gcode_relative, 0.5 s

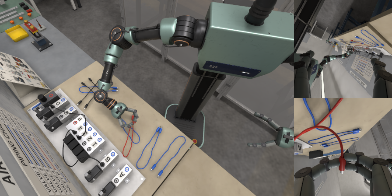R 357 -391 943, 27 83 -48, -90 39 17, 7, tips 0 -14 129, 12 10 130, -12 10 131. L 302 187 1064, -23 -91 -35, 93 -10 -36, 126, tips 0 75 145, 12 -74 147, -12 -74 147. Base. Camera 670 -267 1780, -50 -10 -86, -23 97 2

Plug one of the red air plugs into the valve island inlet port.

T1 G91 G1 X30.9 Y-54.1 Z14.4 A12.9 B17.9 C-24.9 S0.0
